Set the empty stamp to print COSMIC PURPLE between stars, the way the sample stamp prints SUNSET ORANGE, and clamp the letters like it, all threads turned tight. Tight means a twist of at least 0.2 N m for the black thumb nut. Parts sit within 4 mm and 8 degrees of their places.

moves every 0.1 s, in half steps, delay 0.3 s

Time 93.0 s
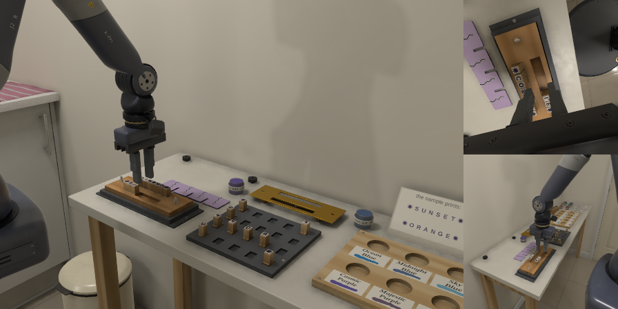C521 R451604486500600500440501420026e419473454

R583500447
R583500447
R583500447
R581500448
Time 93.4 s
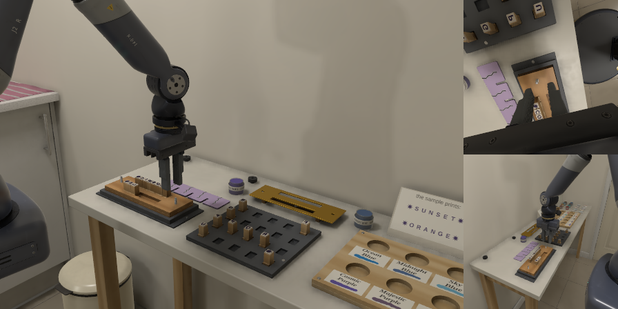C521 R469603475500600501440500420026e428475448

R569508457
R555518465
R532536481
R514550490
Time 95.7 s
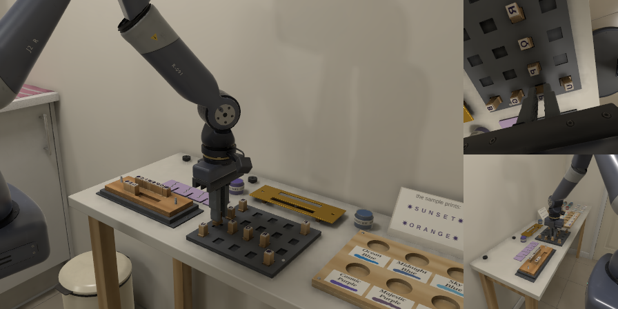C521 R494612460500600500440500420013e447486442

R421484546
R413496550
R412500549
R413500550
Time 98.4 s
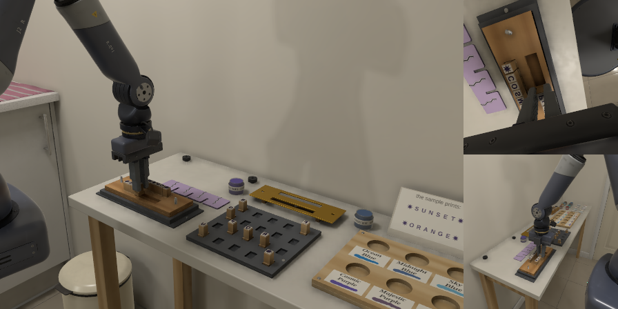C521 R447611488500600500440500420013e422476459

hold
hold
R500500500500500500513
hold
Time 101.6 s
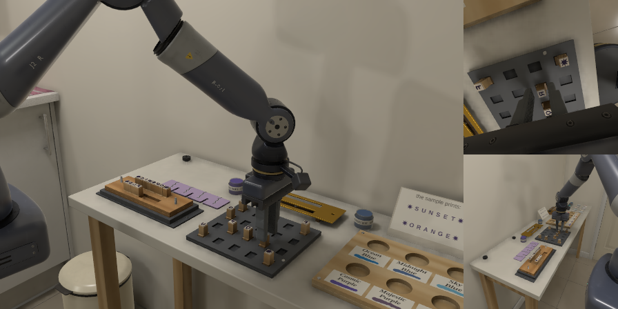C521 R518614442500600500440500420026e458495431

R497498501500500500481
hold
R498498499
hold
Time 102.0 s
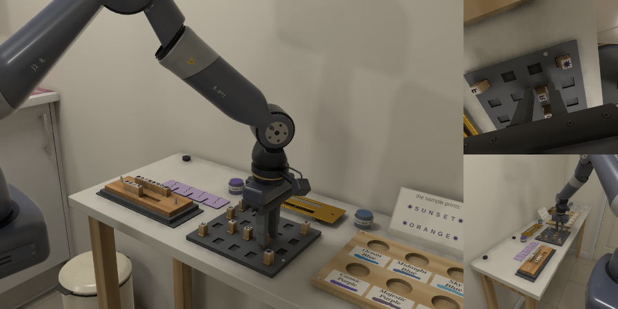C521 R518616442500600500440500420025e459497431

hold
hold
R498496499
R497480501
R497458501
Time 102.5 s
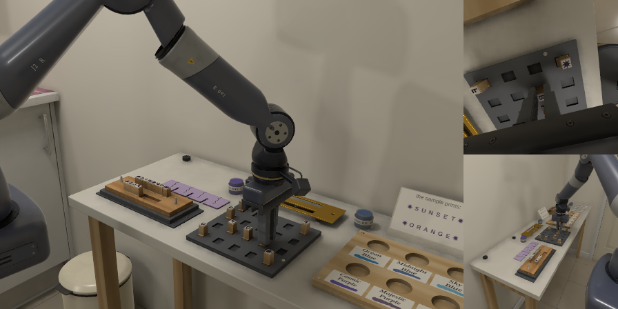C521 R518616442500600500440500420013e459497431

R482442509
R460436524
R437448540
R421476550
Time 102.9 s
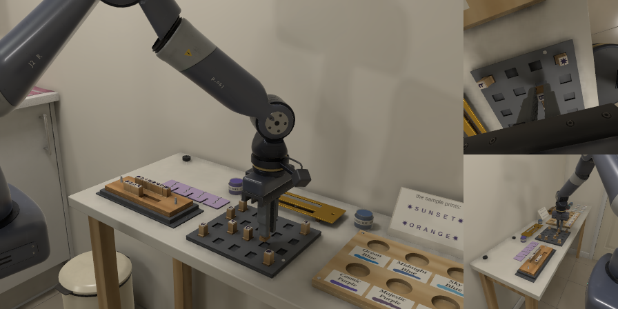C521 R518612442500600500440500420013e457494431

R413494555
R412498556
R413498555
R412500556
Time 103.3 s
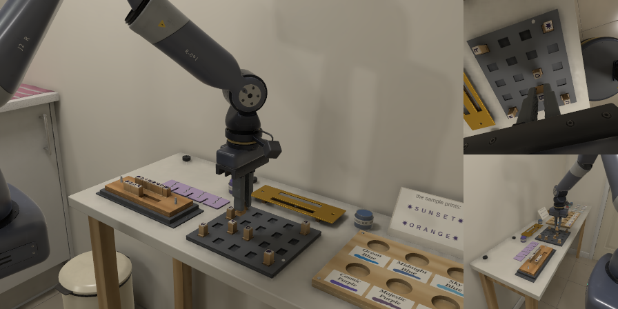C521 R506602450500600500440500420013e447484434

R413500555
R412500556
R412498556
R413498555
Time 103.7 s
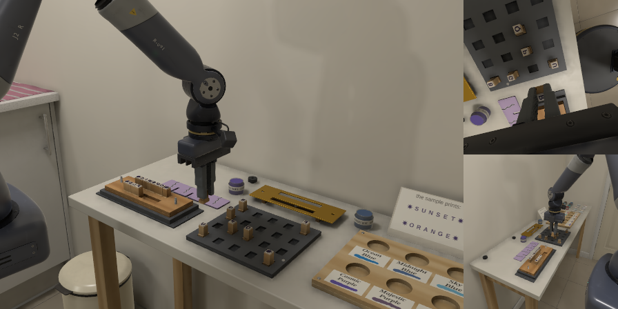C521 R484602463500600500440500420013e437478441

R414500553
R421500550
R432506544502500501500
R450516532
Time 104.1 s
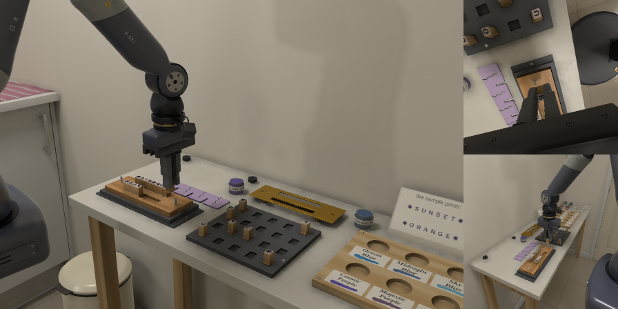C521 R465602476500600500440500420013e427474447

R468528519
R486532510
R496526502
hold
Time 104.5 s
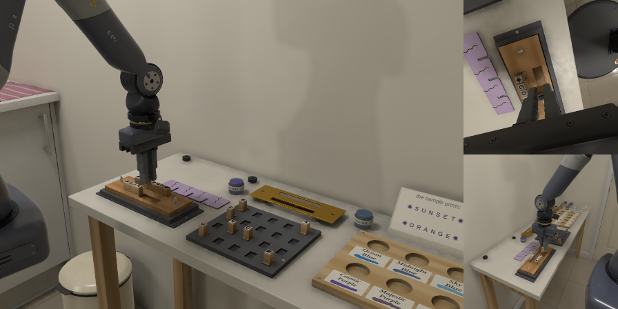C521 R452604484500600500440500420013e421473452

hold
hold
hold
hold
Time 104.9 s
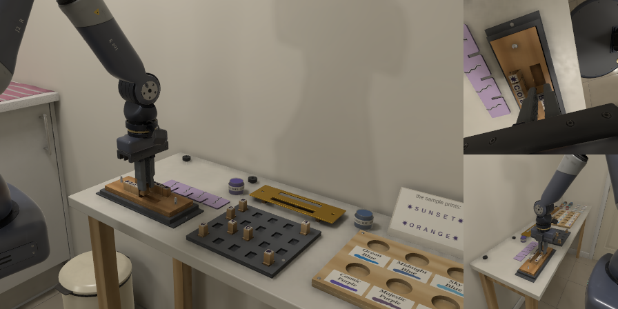C521 R451609485500600500440500420013e423475456

R501500498
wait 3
R498500499
R496504502
R493506503
R494508501
R497508501
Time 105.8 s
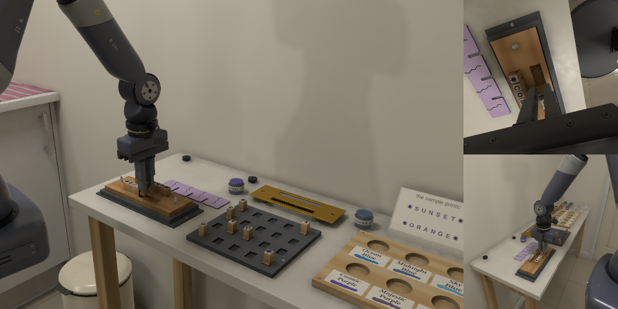C521 R451609485500600500440500420013e423475456

R498510499
R498510499
R497510501
R497506501
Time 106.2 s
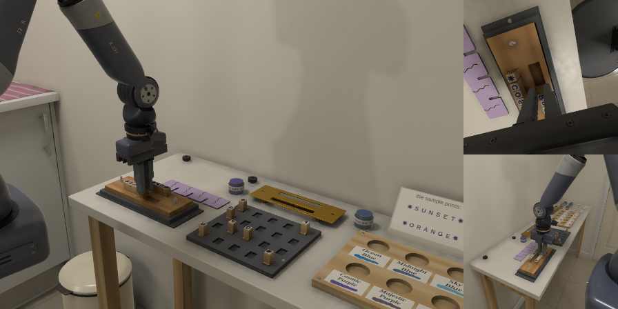C521 R450611486500600500440500420013e423476458

hold
hold
R498500499500500500513
hold
hold
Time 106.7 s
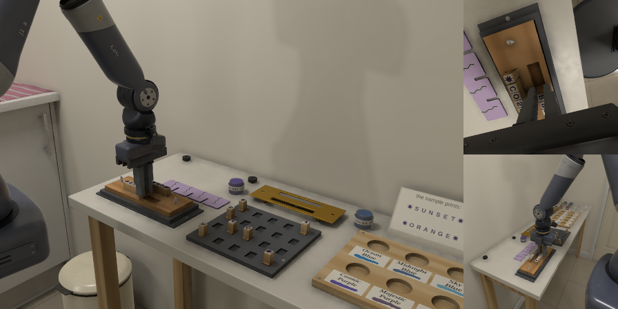C521 R449613486500600500440500420013e424478459

hold
R501496498
R501480498
R504462493
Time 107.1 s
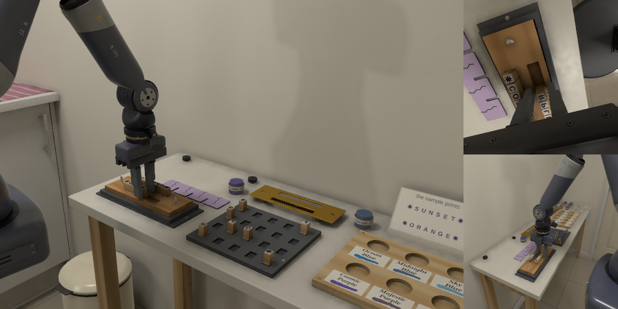C521 R449613486500600500440500420026e424478459

R524456475
R547460455
R563476439
R571492430
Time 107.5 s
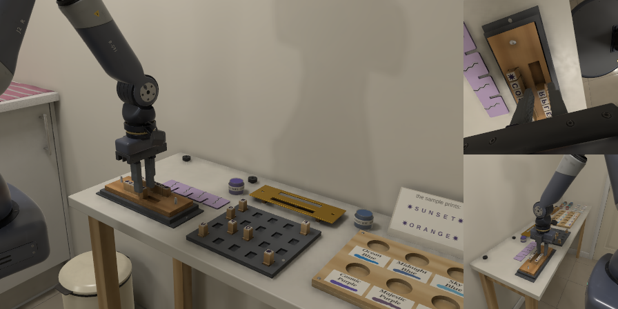C521 R450609486500600500440500420026e422475457

R575500427
R576500426
R574500429
R574502429
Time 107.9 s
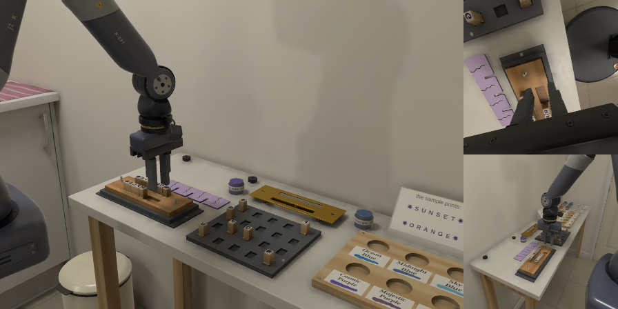C521 R462603474500600501440500420026e425473447

R567506436
R551516450
R533534469
R516550484
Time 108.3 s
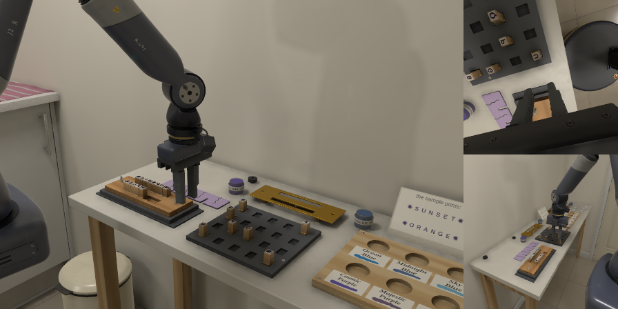C521 R479604458500600501440500420026e434475439

R503548495
R501538498
R500520500
hold
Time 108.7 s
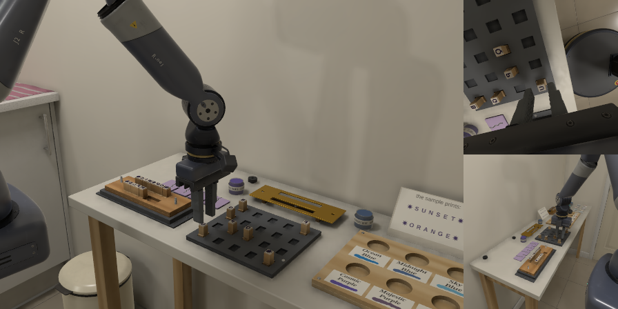C521 R487611451500600500440500420026e443481437

hold
hold
hold
hold
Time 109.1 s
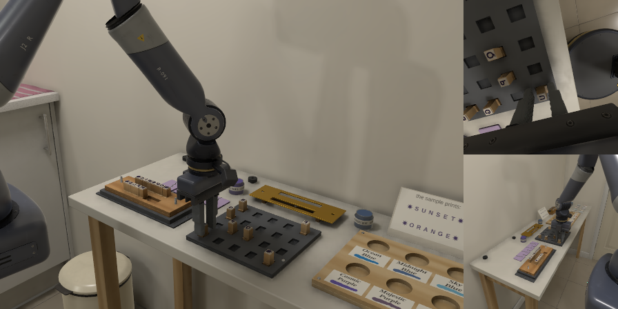C521 R487616451500600500440500420026e446484438

hold
hold
R498500499500500500481
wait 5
R498498499
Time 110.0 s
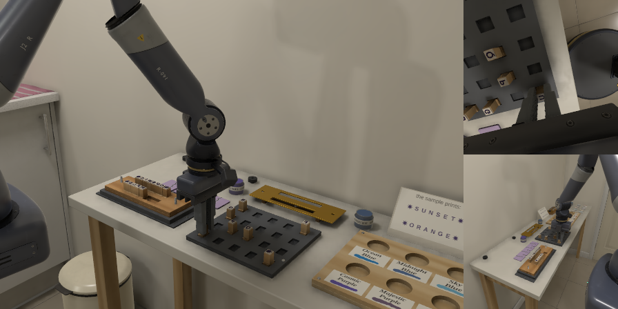C521 R487616451500600500440500420013e446484438

R498496499
R498490499
R497470501
R494450506
R476438522
R456438540
